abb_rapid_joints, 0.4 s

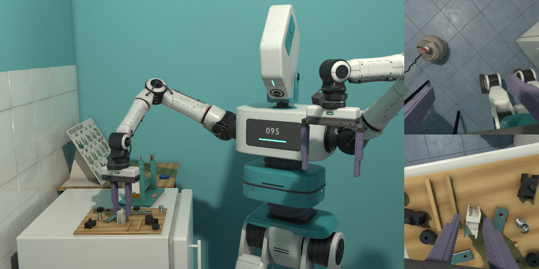R joints -31 122 5 101 -65 58 -1, 405 -462 49, -1 0 -100, 26 -97 0, 38. L joints -12 137 35 111 -42 87 -140, 353 263 299, 0 0 -100, 0 -100 0, 128. Torso joints 355. Base. Camera 1494 613 607, -82 -55 -18, -55 83 -1
T_ROB_R: MoveAbsJ [-31.1,121.6,4.7,100.7,-65.4,58.5,-1.0], vmax, fine, tool0;
T_ROB_R: g_MoveTo 38.1;
T_ROB_L: MoveAbsJ [-11.6,136.9,35.4,110.8,-41.6,87.4,-140.4], vmax, fine, tool0;
T_ROB_L: g_MoveTo 128.0;
Set_torso [355.4];
Set_base [0.0,0.0,0.0];

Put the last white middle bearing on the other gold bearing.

T_ROB_R: MoveAbsJ [-30.6,121.3,4.2,101.2,-65.9,57.9,-0.7], vmax, fine, tool0;
T_ROB_R: g_MoveTo 0.1;
Set_base [-0.2,0.0,0.0];
